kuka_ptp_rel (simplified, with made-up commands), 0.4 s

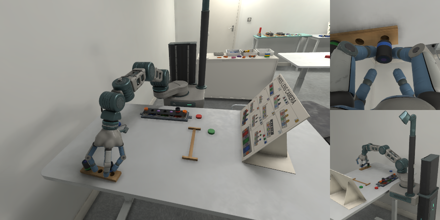R joints 40 -37 56 46 8 53 -42, 823 -164 72, 43 -10 -90, 77 55 31, 53, tips 0 -33 157, 29 0 159, 0 39 158, -39 0 157. Torso joints 578. Base. Camera 1165 189 568, -82 -23 -52, -23 97 -7

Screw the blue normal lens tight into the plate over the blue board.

PTP_REL {A1 14.53, A2 -20.02, A3 -10.22, A4 18.20, A5 1.93, A6 -7.67, A7 3.85}
GRIP(37.8)
